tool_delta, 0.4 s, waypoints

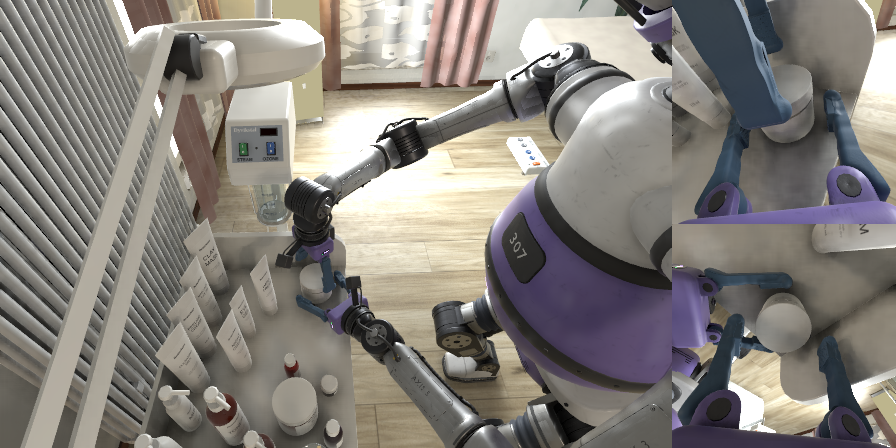R -54 672 499, -1 100 0, -60 0 80, 92. L -43 729 486, -60 28 75, 78 0 62, 92. Camera 1435, -1 73 69, 100 1 0

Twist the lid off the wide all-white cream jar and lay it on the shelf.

R500500519501500500500 L500500516500500500500
